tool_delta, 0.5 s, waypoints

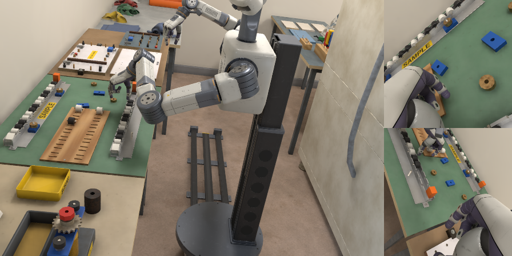R -35 588 1953, 0 100 0, -77 0 -63, 25, tips 15 19 124, 15 75 125, 6 43 74, -10 40 66, -21 39 59. L -242 756 1602, 0 100 0, 100 0 0, 41, tips 17 -5 126, 15 -79 126, 6 -43 74, -10 -40 66, -21 -39 59. Base. Camera 813, 6 48 88, 99 -12 0

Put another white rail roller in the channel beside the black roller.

R500501500500500500500t500501501m500500500r500500500l500500500 L423435506500500500492t498492499i500500500m500500500r500500500l500500499 B500500500
